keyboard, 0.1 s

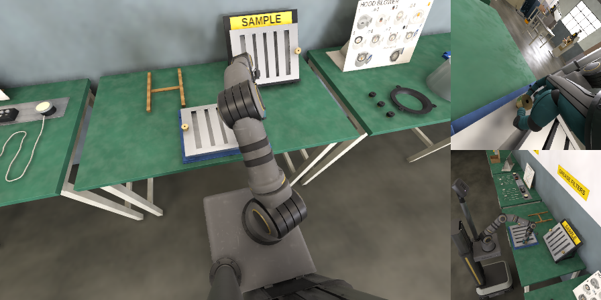R 129 560 489, -1 100 1, 57 1 -82, 15, tips 13 21 91, 15 58 92, 6 38 52. Base. Camera 602, 0 87 50, 100 0 0

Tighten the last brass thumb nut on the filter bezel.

> q12 z3 index 0 2 0
